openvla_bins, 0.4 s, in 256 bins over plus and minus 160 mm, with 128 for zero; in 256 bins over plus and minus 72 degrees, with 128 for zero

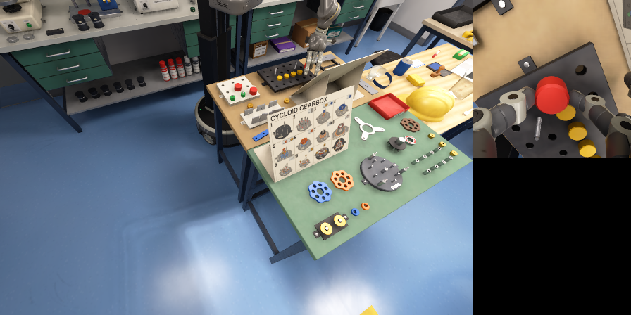R 439 -572 1200, -5 54 84, -6 84 -54, 37, tips 0 -32 175, 30 95 177, 0 29 178, -30 98 176. Base. Camera 1588, 4 -54 -84

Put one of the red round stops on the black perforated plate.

127 129 131 128 128 128 37 128 128 128 128 128 128 128 128 128 128 128 128 128 128 128
